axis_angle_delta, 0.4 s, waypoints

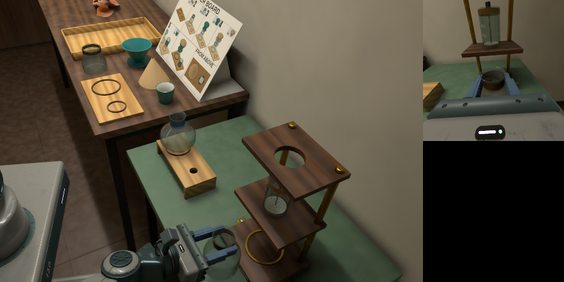R 546 -81 862, 93 31 -18, 32 -95 1, 46. Base. Camera 421 -467 1507, 15 73 -67, 99 -16 5

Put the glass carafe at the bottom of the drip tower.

position: 6.6 2.3 -1.3; gripper: 3.6
base: 0.0 0.0 0.0
